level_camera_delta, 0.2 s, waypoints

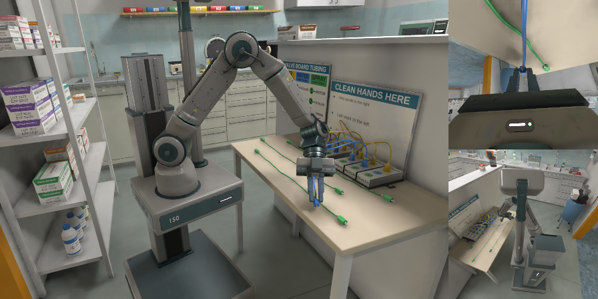R 253 448 692, -12 72 -69, 98 -1 -19, 16. Base. Camera 1193, -2 37 93, 100 5 0

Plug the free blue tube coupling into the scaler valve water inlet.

R520480510518508494484 B500500500
